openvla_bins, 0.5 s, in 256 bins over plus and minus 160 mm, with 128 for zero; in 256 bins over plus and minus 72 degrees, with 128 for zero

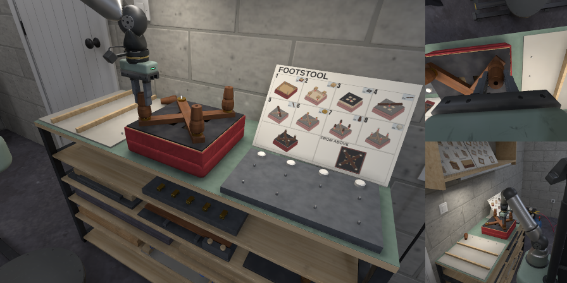R -218 -130 758, -2 86 50, -86 -27 43, 33. Base. Camera 457, 2 -86 -51

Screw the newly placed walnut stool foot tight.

128 128 127 128 138 134 53 128 128 128
